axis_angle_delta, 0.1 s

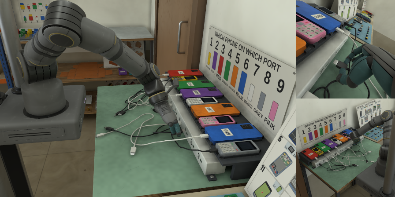R 493 -151 34, 37 1 -93, 1 -100 0, 5, tips 15 26 90, 16 50 92, 6 37 53. Base. Camera 297 -776 502, 14 88 -46, 99 -15 1

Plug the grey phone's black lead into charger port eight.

position: -0.2 -2.0 -1.4; rotation: -0.74 -0.47 -0.48 0.7; gripper: 0.0; thumb: 0.0 0.9 -0.3; index: 0.1 -0.8 -0.5; middle: 0.0 0.0 0.1
base: 0.0 0.0 0.0
